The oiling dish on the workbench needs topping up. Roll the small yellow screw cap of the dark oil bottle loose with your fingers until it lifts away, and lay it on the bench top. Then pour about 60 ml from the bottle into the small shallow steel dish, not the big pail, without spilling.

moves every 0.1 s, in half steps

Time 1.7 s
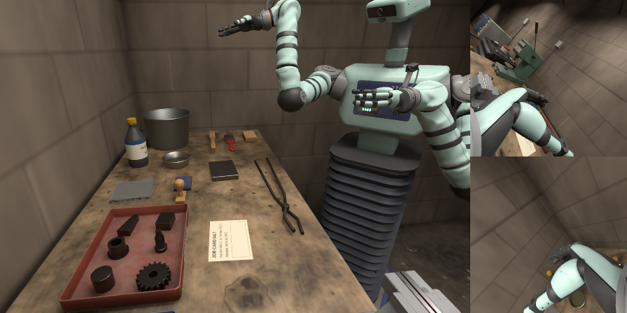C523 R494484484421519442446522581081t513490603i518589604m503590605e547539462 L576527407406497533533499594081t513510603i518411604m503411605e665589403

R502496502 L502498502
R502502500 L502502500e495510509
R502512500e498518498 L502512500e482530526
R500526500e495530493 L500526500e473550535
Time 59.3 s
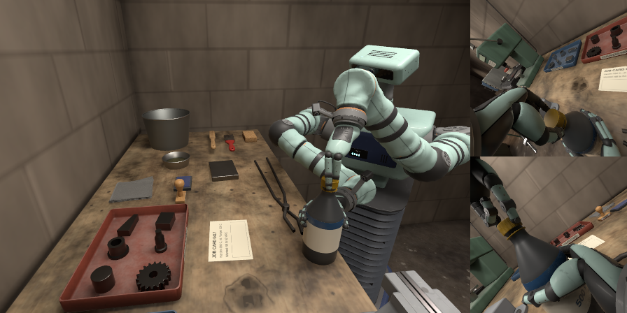C523 R549590362477508403403499523071t520501605i522586603m507583606e539565451 L549563365500600500546500589020t514482604i512437605m506463558e617566391

Lt494503500i506497500
Lt487499500i512501500
Lt484495500i516506500
Lt487492500i513508500
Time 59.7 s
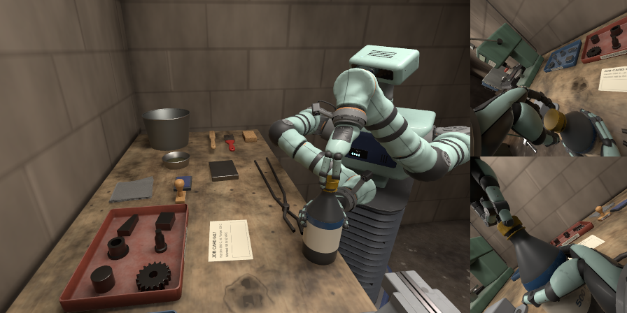C523 R549590362477508403403499523071t520501605i522586603m507583606e539565451 L549563365500600500546500589019t500482605i526438605m506463558e617566391

Lt496490500i505509500
Lt505486499i496512498
Lt511484498i492515496
Lt512490499i493512496
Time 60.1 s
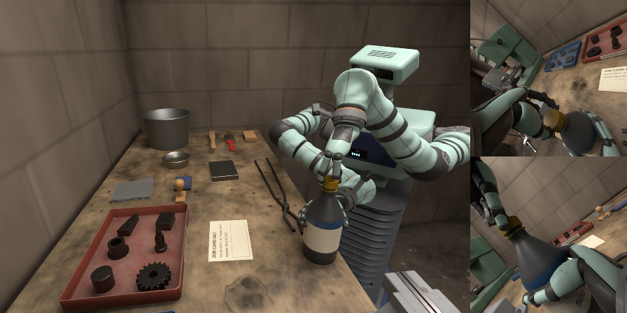C523 R549590362477508403403499523071t520501605i522586603m507583606e539565451 L549563365500600500546500589007t498473604i527445605m506463558e617566391

Lt512491499
Lt512491498i492511496
Lt512490498i492511496
Lt513489497i492511496
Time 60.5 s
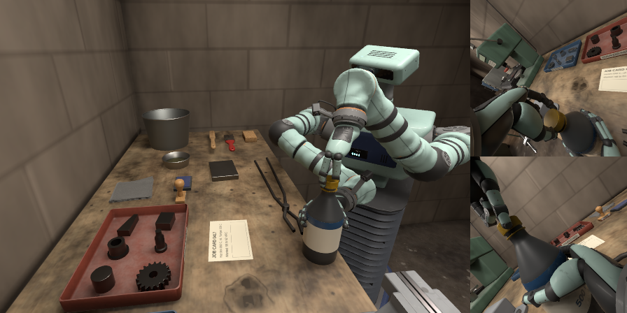C523 R549590362477508403403499523071t520501605i522586603m507583606e539565451 L549563365500600500546500589012t503477605i523443605m506463558e617566391

Lt513488496i493512496
Lt512486496i493513496
Lt511485495i494514496
Lt509484495
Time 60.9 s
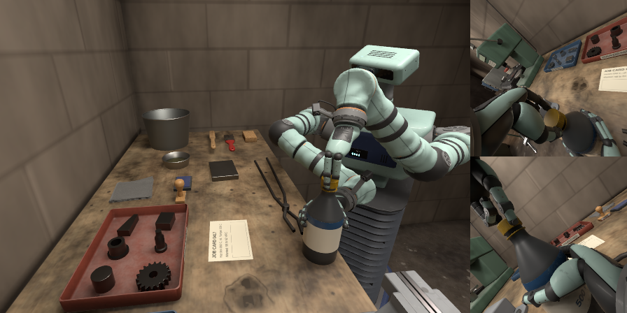C523 R549590362477508403403499523071t520501605i522586603m507583606e539565451 L549563365500600500546500589016t512480605i514440605m506463558e617566391

Lt503500500i496499500
Lt501503500i498496500
Lt500505500i499495500
Lt496503500i503497500
